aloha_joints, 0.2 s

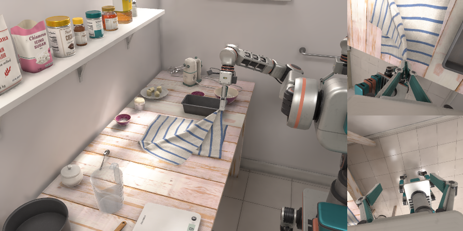R joints 122 0 -94 84 -101 107 -131, 489 74 996, 0 0 -100, 0 -100 0, 144. L joints 93 -1 72 117 -69 -124 15, 245 610 951, -37 -1 -93, 93 3 -37, 2. Torso joints 205. Camera -1096 384 1720, 80 29 -52, 34 -94 -1
[1.618, -0.018, 1.254, 2.038, -1.206, -2.156, 0.254, 0.02, 2.135, -0.004, -1.641, 1.471, -1.768, 1.873, -2.283, 1.00, 0.205]

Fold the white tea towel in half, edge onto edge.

[1.556, -0.100, 1.354, 1.969, -1.164, -2.105, 0.393, 0.03, 2.135, -0.003, -1.641, 1.471, -1.767, 1.873, -2.283, 1.00, 0.205]
